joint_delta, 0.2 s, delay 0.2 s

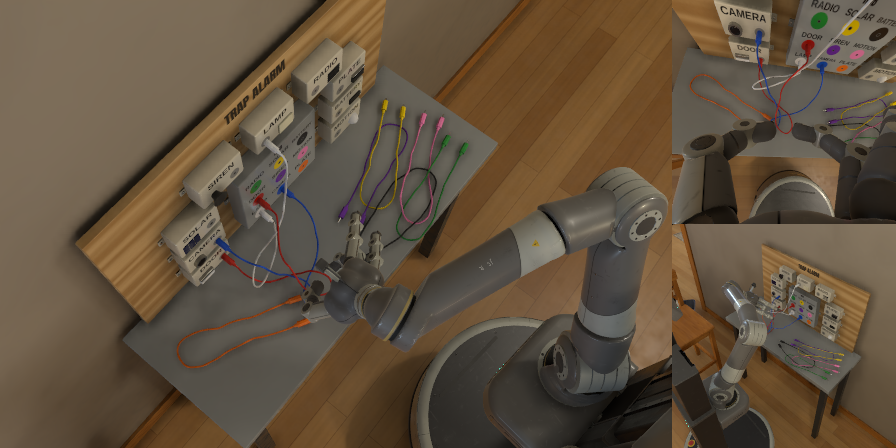R joints 40 29 106 112 135 -86 10, 524 280 234, 65 -3 -76, 12 -98 14, 18, tips 0 -22 158, 30 125 157, 0 20 160, -30 125 157. Torso joints 497. Base. Camera 234 574 1490, 26 -28 -92, -70 -71 3

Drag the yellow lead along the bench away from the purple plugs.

R654645577531556441404499t500500500i500500500m500500500r500500500 B500500500
